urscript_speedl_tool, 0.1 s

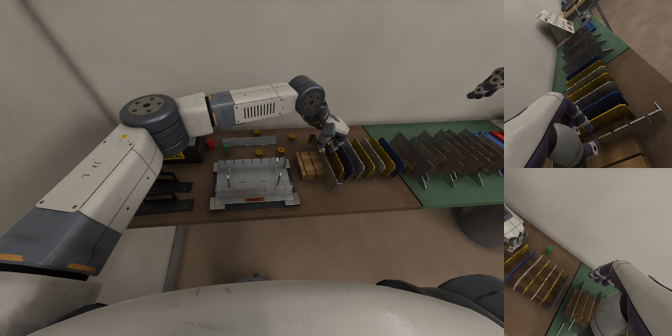R 477 178 284, 0 100 0, -6 0 100, 96, tips 15 -12 123, 21 106 124, 4 106 125, -13 107 122, -28 104 102. L 241 386 380, 8 100 1, -98 8 -19, 4, tips 15 -33 124, 16 -61 126, 7 -43 74, -10 -40 66, -21 -39 60. Base. Head -4 52. Camera 477, 0 78 62, 100 0 0

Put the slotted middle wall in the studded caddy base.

speedl(in_tool([0.000, 0.000, 0.000, 0.00, 0.00, 0.00]), a=5) # right
rq_move(0) # right
set_thumb([0.000, 0.000, 0.000]) # right
set_index([0.000, 0.000, 0.000]) # right
set_middle([0.000, 0.000, 0.000]) # right
set_ring([0.000, 0.000, 0.000]) # right
set_little([0.000, 0.000, 0.000]) # right
speedl(in_tool([0.000, 0.006, 0.077, 0.00, 0.00, 0.00]), a=5) # left
rq_move(244) # left
set_thumb([0.000, 0.000, 0.000]) # left
set_index([0.000, 0.000, 0.000]) # left
set_middle([0.000, 0.000, 0.000]) # left
set_ring([0.000, 0.000, 0.000]) # left
set_little([0.000, 0.000, 0.000]) # left
set_base([0.000, 0.000, 0.00])
set_head([0.00, 0.00])
